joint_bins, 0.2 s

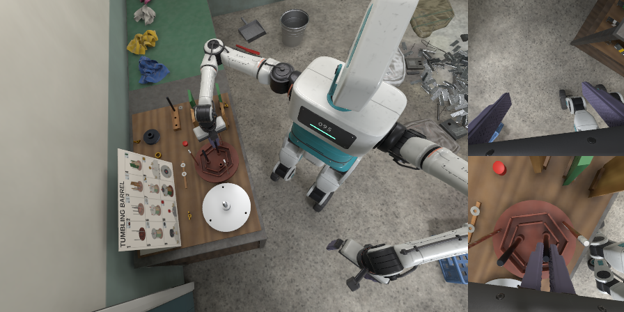R joints 86 86 -87 123 -92 89 -29, 344 -387 147, 0 -1 -100, -91 40 0, 11. L joints -34 132 32 107 120 -72 36, 428 311 241, 0 0 -100, 0 -100 0, 128. Torso joints 389. Base. Camera 619 81 1163, -25 -32 -91, -63 77 -10

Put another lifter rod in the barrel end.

128 128 128 128 128 128 128 44 128 128 128 128 128 128 128 255 128 128 128 128
